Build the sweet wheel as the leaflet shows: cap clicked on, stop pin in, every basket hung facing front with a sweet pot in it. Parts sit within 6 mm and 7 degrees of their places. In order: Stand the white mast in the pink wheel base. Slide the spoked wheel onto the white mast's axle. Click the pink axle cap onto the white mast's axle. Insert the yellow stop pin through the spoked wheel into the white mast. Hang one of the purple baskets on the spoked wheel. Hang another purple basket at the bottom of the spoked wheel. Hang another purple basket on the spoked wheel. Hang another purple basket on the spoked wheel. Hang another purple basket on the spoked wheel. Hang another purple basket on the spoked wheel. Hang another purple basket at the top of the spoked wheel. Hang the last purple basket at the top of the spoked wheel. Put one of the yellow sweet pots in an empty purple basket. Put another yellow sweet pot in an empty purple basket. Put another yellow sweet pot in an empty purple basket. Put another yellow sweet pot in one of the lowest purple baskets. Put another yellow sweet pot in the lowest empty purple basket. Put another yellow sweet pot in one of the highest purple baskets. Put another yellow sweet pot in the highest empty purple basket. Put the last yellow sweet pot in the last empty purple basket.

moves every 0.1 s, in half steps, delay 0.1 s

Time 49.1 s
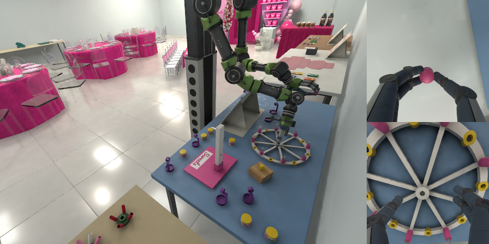C533 R627671450500600500563500577100t500441645i512558647m488558646e565582495 L681617487572520434516588544017t500517645i512483645m488484645e599591594

R498532501
R498526501
R497518502
hold
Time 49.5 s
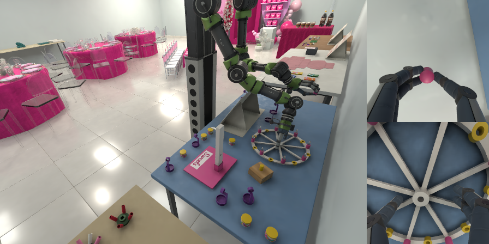C533 R627677450500600500563500577100t500441645i512558647m488558646e568580493 L681617487572520434516588544017t500517645i512483645m488484645e599591594

hold
Rt500506500i500496500m500495500
Ri500495500
Rt500507500i500495500m500495500
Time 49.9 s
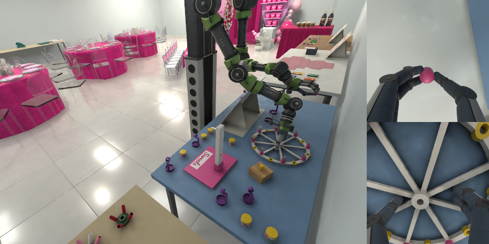C533 R627678450500600500563500577098t500442645i512557647m488557646e569579493 L681617487572520434516588544017t500517645i512483645m488484645e599591594

Rt500507500i500495500m500495500
Rt500507500i500495500m500495500
Rt500506500i500495500m500495500
Rt500506500i500495500m500494500
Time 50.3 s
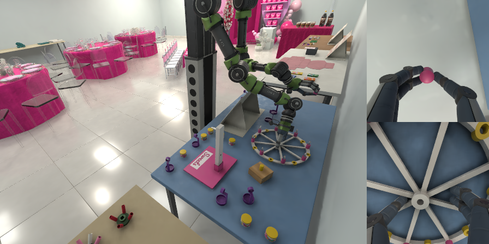C533 R627678450500600500563500577083t500451645i512551646m488551646e569579493 L681617487572520434516588544017t500517645i512483645m488484645e599591594

Rt500506500i500495500m500495500 Lt500479491i500515495m500514495
Rt500506500i500495500m500495500
Rt500506500i500495500m500495500
Ri500495500m500495500
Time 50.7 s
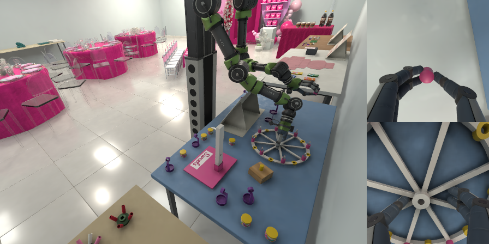C533 R627678450500600500563500577075t500454645i512547646m488546646e569579493 L681617487572520434516588544017t500517645i512483645m488483645e599591594

Ri500495500m500495500
Ri500495500m500495500
Ri500495500m500495500
Ri500499500
Ri500496500m500496500
Rt500515499i500489500m500489500
Rt500525496i500481498m500482498
Rt500527495i500479498m500479498
Rt500526494i500479497m500479497
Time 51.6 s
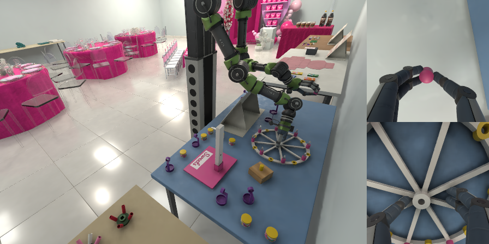C533 R627678450500600500563500577068t500459645i512544647m488543647e569579493 L681617487572520434516588544017t500517645i512482645m488483645e599591594

Ri500479497
Rt500525495i500478497m500478497
Rt500525495
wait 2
R500484500
R500470500
R496456498505504494500
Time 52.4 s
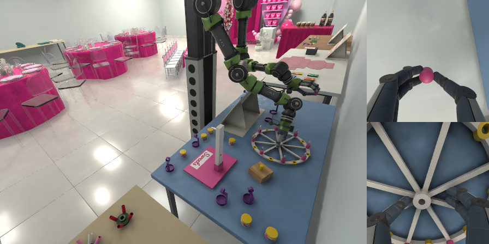C533 R627678450500600500563500577067t500460644i512544646m488543647e569580493 L681617487572520434516588544017t500517645i512482645m488483645e599591594

R494446495512510489500
R483432490520514483500
R479414483526518477500
R467396477527520469500
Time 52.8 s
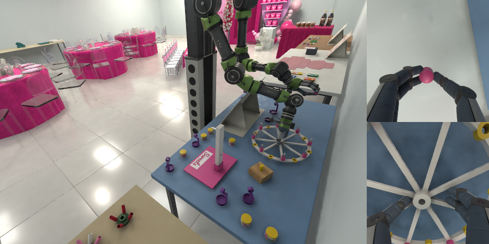C533 R627671449504600505566494575067t500460644i512544646m488543647e563583494 L681617487572520434516588544017t500517645i512482645m488483645e599591594

R456382472527520462500
R442374470521518456500
R435368467515516452500
R428366467510516451500
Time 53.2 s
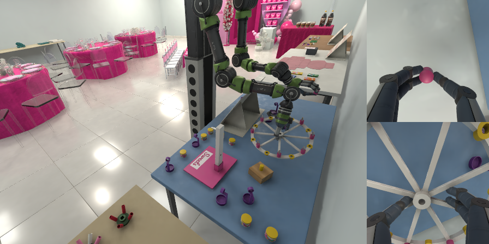C533 R622655446523596517570471565066t500460644i512544646m488543647e549587496 L681617487572520434516588544017t500517645i512482645m488483645e599591594

R425366470506516449500
R422368472502516450500
R418368474500516451500
R415370477498514452500
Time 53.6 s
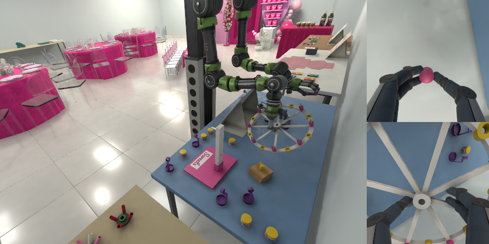C533 R611634441549585518565450557066t500460644i512544646m488543647e536590502 L680617487572520434516588544017t500517645i512482645m488483645e599591594

R413372480498514452500
R409376486497512453500
R405378491496512456500
R398382498495508457500
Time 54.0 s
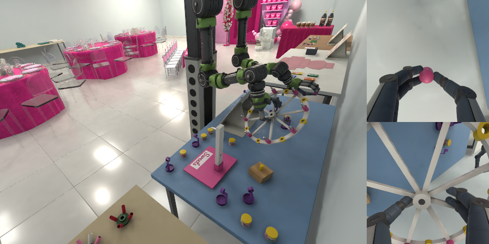C533 R599615437570570513555435553066t500460644i512544646m488543647e528591510 L680617487572520434516588544017t500517645i512482645m488483645e599591594

R394386506496506459500
R389394517494504463500
R385400524493502466500
R380410531493502469500
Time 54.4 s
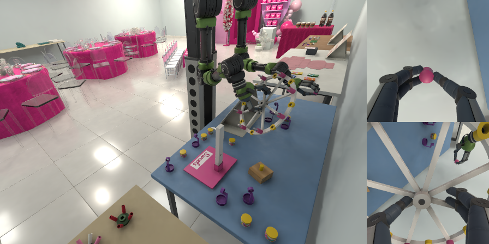C533 R583597437584553508542426553066t500460644i512544646m488543647e526591518 L680617487572520434516588544017t500517645i512482645m488483645e599591594

R375418534493504473500
R369428536491508477500
R366440535491512480500
R367458530492520486500
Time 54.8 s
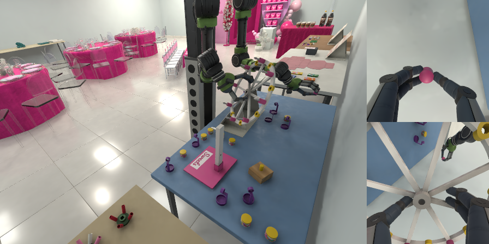C533 R565583441592540504531422555066t500460644i512544646m488543647e529590523 L680617487572520434516588544017t500517645i512482645m488483645e599591594

R371476522496528491500
R380496511502536496500
R391514501508540497500
R401530491513544498500
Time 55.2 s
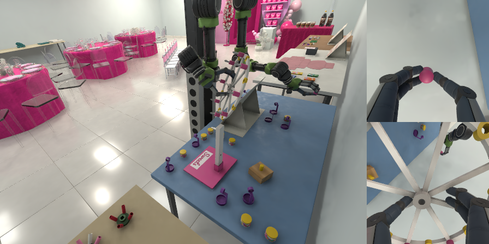C533 R545578444594534491533422553066t500460644i512544646m488543647e535590523 L680617487572520434516588544017t500517645i512482645m488483645e599591594

R408546484519546496500
R415558477521546492500
R420568470524546488500
R430578466523544484500
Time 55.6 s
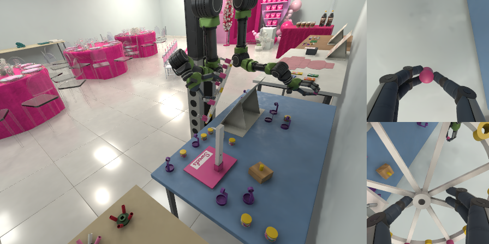C533 R531584441590533472542418538066t500460644i512544646m488543647e538590522 L680617487572520434516588544017t500517645i512482645m488483645e599591594

R436584462522544479500
R445588460522542475500
R451588458519542472500
R461584459517538469500
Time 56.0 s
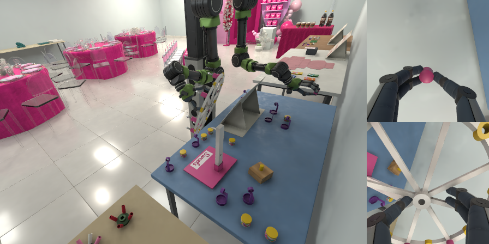C533 R520596435585528455540410518066t500460644i512544646m488543647e538590521 L680617487572520434516588544017t500517645i512482645m488483645e599591594

R468580459515536465500
R478570462511532460500
R486560466507528458500
R497544471503522456500
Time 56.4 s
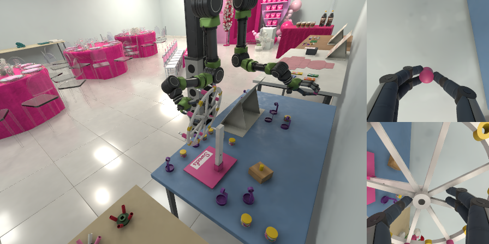C533 R515608428579518441525403504066t500460644i512543646m488543647e538590520 L680617487572520434516588544017t500517645i512482645m488483645e599591594

R504532475500518458500
R514518475500512468500
R520508476
R517500483500502493500
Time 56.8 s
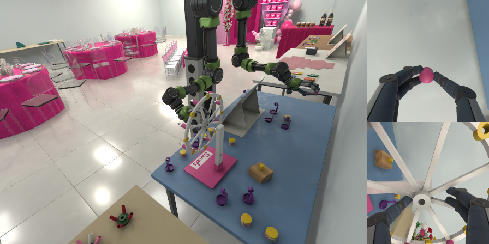C533 R515614423575501433503400501066t500460644i512543646m488543647e537590519 L680617487572520434516588544017t500517645i512482645m488483645e599591594

R511498492
hold
hold
hold
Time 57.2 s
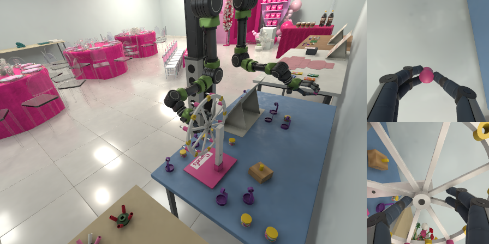C533 R517615420574499433500400501066t500460644i512543646m488543647e536590519 L680617487572520434516588544017t500517645i512482645m488483645e599591594

hold
hold
hold
hold
R501498504
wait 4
R500498500
R500498497
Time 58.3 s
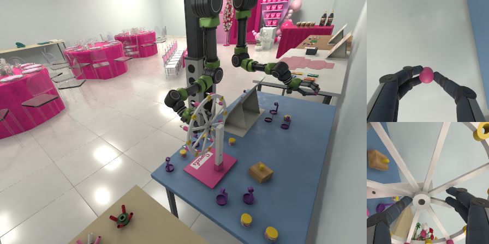C533 R518615421574499433500400501066t500460644i512543646m488543647e536590520 L680617487572520434516588544017t500517645i512482645m488483645e599591594

R503496493
R506496491
R509496491
R511498492
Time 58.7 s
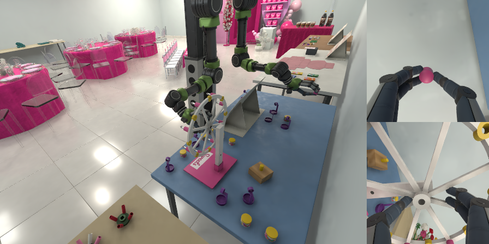C533 R518615419574499433500400501066t500460644i512543646m488543647e536590519 L680617487572520434516588544017t500517645i512482645m488483645e599591594

R511498492
R511498492 Lt500479490i500516493m500514495
R510498493
R510498493
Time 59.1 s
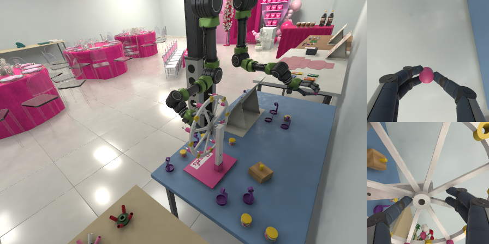C533 R520615418574499433500400501066t500460644i512543646m488543647e536590520 L680617487572520434516588544017t500516645i512482645m488483645e599591594

R511498492
R511498492
R511498492
R511498492
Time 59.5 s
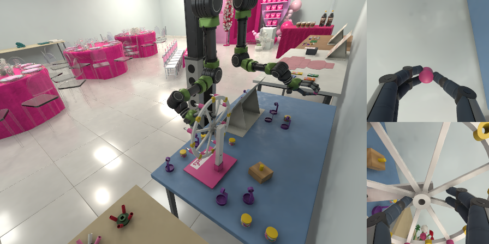C533 R522615416574499433500400501066t500460644i512544646m488543647e535590520 L680617487572520434516588544017t500516644i512482645m488482645e599591594

R511498492
R511498492
R511498492
R511498492
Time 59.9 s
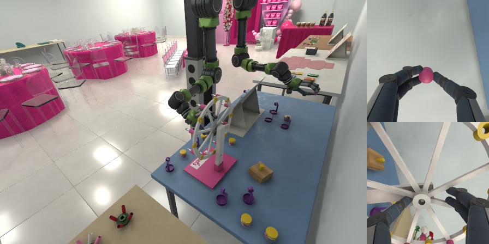C533 R524614415574499433500400501066t500460644i512544646m488543647e535590520 L680617487572520434516588544017t500516644i512482645m488482645e599591594

R511498492
R511498492
R511498492
R511498492
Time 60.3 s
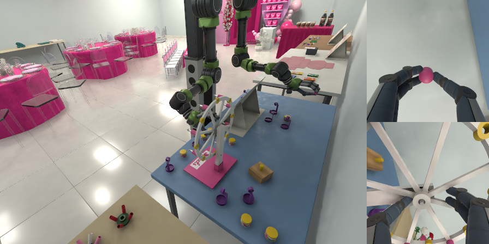C533 R525614413574499433500400501066t500460644i512544646m488543647e535590520 L680617487572520434516588544017t500516644i512482645m488482645e599591594

R510498493
R510498493
R510498493
R500498503
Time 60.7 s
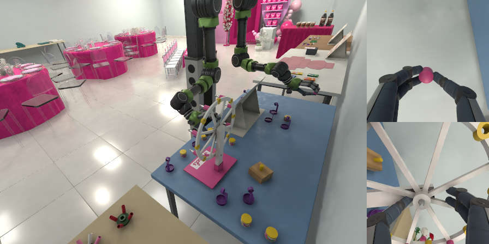C533 R526614412574499433500400501066t500460644i512544646m488543647e534590520 L680617487572520434516588544017t500516644i512482645m488482645e599591594

hold
hold
hold
hold
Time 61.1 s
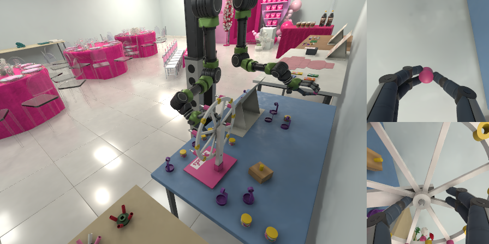C533 R526614412574499433500400501066t500460644i512544646m488543647e534590520 L680617487572520434516588544017t500516644i512482645m488482645e599591594

hold
Rm500479497
Rt500515499i500487499m500487499
Rt500495502i500504501m500504501
R501500502t500481501i500515500m500516500
Rt500480500i500517499m500518499
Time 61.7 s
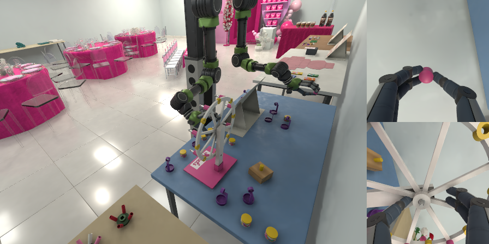C533 R526614412574499433500400501069t500458645i512544647m488544647e534590520 L680617487572520434516588544017t500516644i512482645m488482645e599591594

Rt500479499i500516499m500517499
Rt500486498i500506499m500506499
Rt500491498i500501500
Rt500496499m500498500
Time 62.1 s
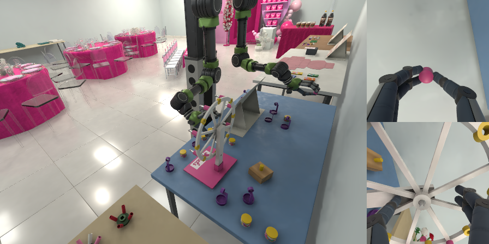C533 R527615412574499433500400501109t500436645i512562646m488562647e534590520 L680617487572520434516588544017t500516644i512482645m488482645e599591594

R491498509t500499500i500499500
R483498517t500502500
R472498527t500505501
R465498534t500506501 Lt500481492m500515495
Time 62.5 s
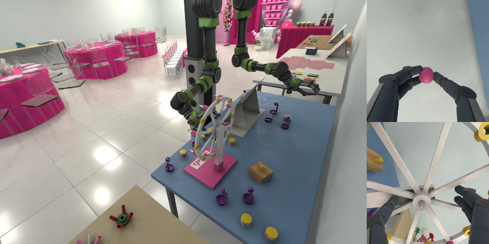C533 R526615413574499433500400501111t500432644i512560646m488560646e535590520 L680617487572520434516588544017t500516644i512482645m488482645e599591594

R460498538496496505500t500505501
R460498540490492514500
R466494536479486532500
R476490529467478547500t500505500i500495500m500496500
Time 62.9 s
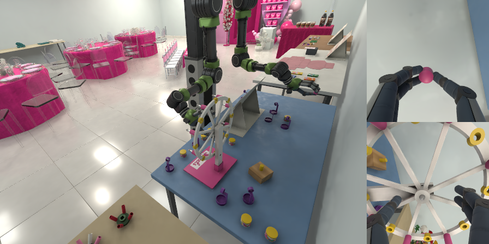C533 R520615418575500434502400503105t500438645i512560646m488560647e536590520 L680617487572520434516588544017t500516644i512482645m488482646e599591594

R484482526461470559500t500513500i500487500m500488500
R488476525454466564500t500513500i500487500m500488500
R490470527453462565500t500512500i500487500m500488500
R491464529452460563500t500512500i500487500m500488500
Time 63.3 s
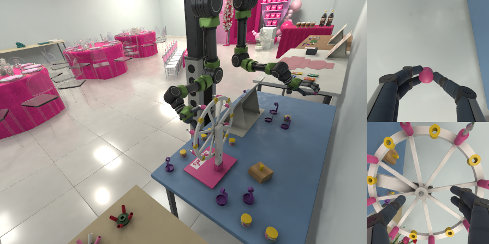C533 R517613422582510444527406523085t500449645i512550646m488551646e536590520 L680617487572520434516588544017t500516644i512482645m488482646e599591594

R493456532452456563500t500512500i500487500m500488500
R496450532450454562500t500512500i500488500m500488500
R500440534448452558500t500512500i500488500m500488500
R503428535446452555500t500512500i500489500m500488500
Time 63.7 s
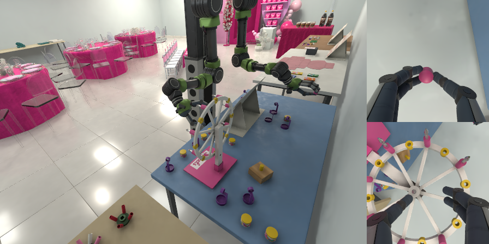C533 R516607427587526458547429553057t500463645i512535646m488537647e537590520 L680617487572520434516588544017t500516644i512482645m488482646e599591594

R508414536444452552500t500502500i500498500m500498500
R514402534443450547500t500510498i500492499m500492499
R523390530442448546500t500501500i500499500m500498500
R533384526442448543500t500509498i500493499m500493499
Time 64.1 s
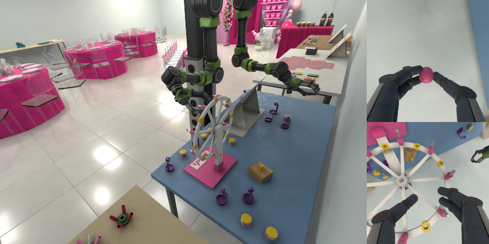C533 R517596432586541471546462581039t500472645i512527646m488529646e537590520 L680617487572520434516588544017t500516644i512482645m488482646e599591594

R544386518446448538500t500499501i500499501m500498501
R557396509453450531500t500504499i500496499m500496499
R577412498468454525500t500497501i500501500m500500501
R595430485487460516500i500501500
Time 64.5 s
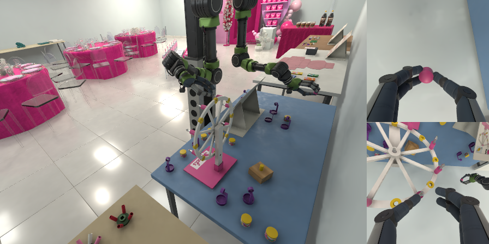C533 R523579435583553480526496597029t500477645i512523646m488524646e534590517 L680617487572520434516588544017t500516644i512482645m488482646e599591594

R614460474518476512500i500502501
R627490465546494509500
R626516460564516511500
R619534460571534514500
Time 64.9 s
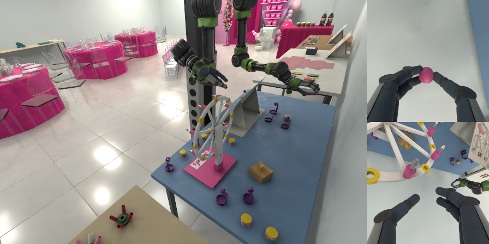C533 R539571432580560495509495599032t500475645i512524647m488524647e528591512 L680617487572520434516588544017t500516644i512482645m488482646e599591594

R604546461570550517500
R593556462567558519500
R583564461561564521500
R577572460557568521500
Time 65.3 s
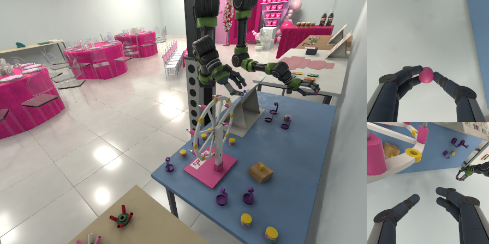C533 R556578426575566504530461587032t500475645i512524647m488524647e527591504 L680617487572520434516588544017t500516644i512482645m488482646e599591594

R572584459552572525500 Li500517494m500516494
R567596456547574528500
R564620448540574536500
R558642440533572540500
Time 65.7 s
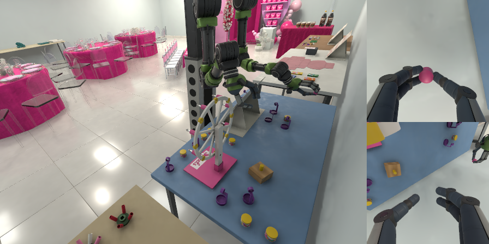C533 R568590419567574499562445556032t500475645i512524647m488524647e529590499 L680617487572520434516588544017t500516644i512482645m488482646e599591594

R552666434528564546500
R544684430521554551500
R537692430516542557500
R531694432514532561500
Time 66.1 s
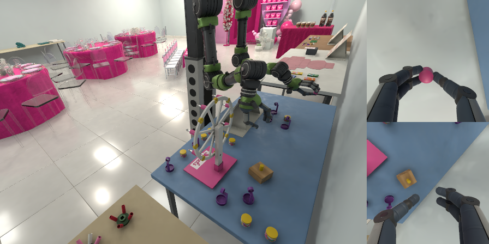C533 R576614409547588492587455520032t500475645i512524647m488524647e535589492 L680617487572520434516588544017t500516644i512482645m488482646e599591594

R523674442513520564500
R517648454514512561500
R509608471512504548500
R505572487509500533500
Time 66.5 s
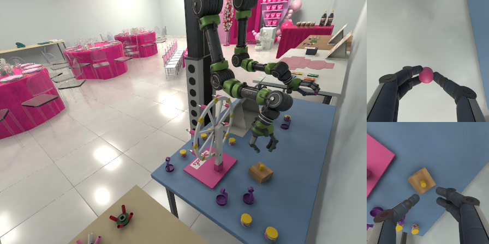C533 R579643399515599496599485504032t500475645i512524647m488524647e546583478 L680617487572520434516588544017t500516644i512482645m488482646e599591594

R500540497
hold
hold
hold
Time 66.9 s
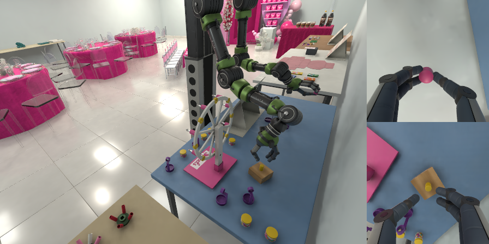C533 R580652397501600500600499504032t500475645i512524647m488524647e552578470 L680617487572520434516588544017t500516644i512482645m488482646e599591594

hold
hold
hold
R500506503
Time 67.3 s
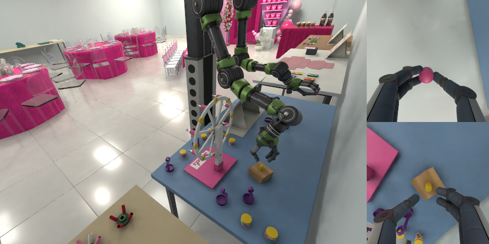C533 R580653397501600500600499504032t500475645i512524647m488524647e552578470 L680617487572520434516588544017t500516644i512482645m488482646e599591594

R500516503498502501500
R500532503
R500544503
R500546503
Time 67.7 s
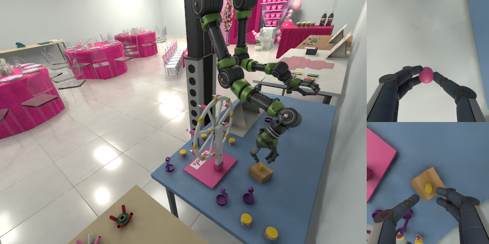C533 R580656397500600499600500503032t500475645i512524647m488524647e553578470 L680617487572520434516588544017t500516644i512482645m488482646e599591594

R500542503
R500536503
R500530503
R500526503
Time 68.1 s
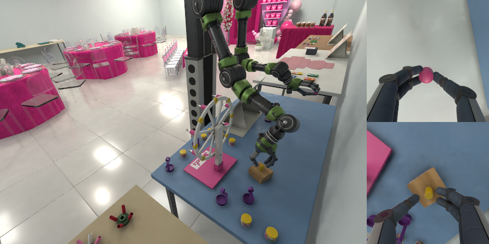C533 R580662397500600499600500503032t500475645i512524647m488524647e554576467 L680617487572520434516588544017t500516644i512482645m488482646e599591594

R500522503
hold
R498508501
R498502501
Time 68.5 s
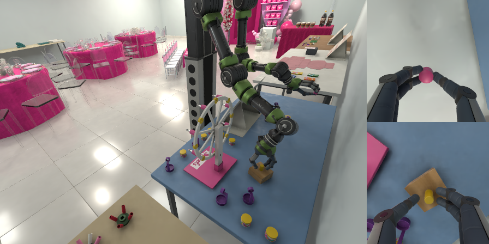C533 R580666397500600499600500503032t500475645i512524647m488524647e555575466 L680617487572520434516588544017t500516644i512482645m488482646e599591594

Rt500504500i500496500m500495499
Ri500495500m500494499
R500498503t500505500i500495500m500494500
Rt500505500i500495500m500495500
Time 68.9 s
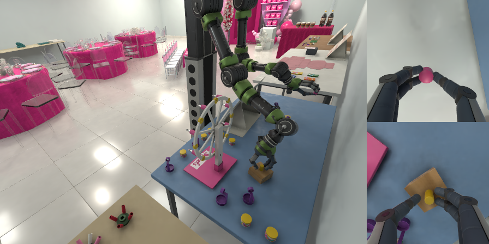C533 R580666397500600499600500503025t500478645i512521647m488520646e555574465 L680617487572520434516588544017t500516644i512482645m488482646e599591594

Rt500504500i500495500m500495500
Rt500505500i500495500m500495500
Rt500505500i500495500m500495500
Rt500505500i500495500m500495500
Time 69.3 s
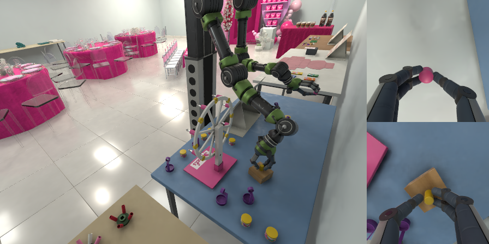C533 R580666397500600499600500503014t500484645i512515647m488514647e556574465 L680617487572520434516588544017t500516644i512482645m488482646e599591594

Rt500505500i500495500m500495500
Rt500499500i500497500m500500499
Rt500506498i500495498m500495498
Rt500512495i500491496m500490496
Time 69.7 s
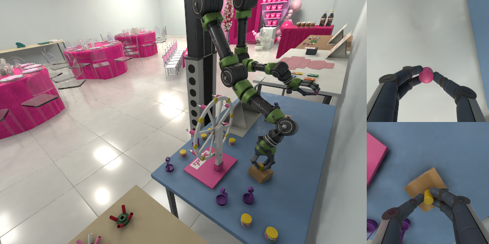C533 R580666397500600499600500503011t500485646i512512647m488513647e556574465 L680617487572520434516588544017t500516644i512482645m488482646e599591594

Rt500515493i500490495m500489495
Rt500511495i500492496m500491496
hold
Ri500492497
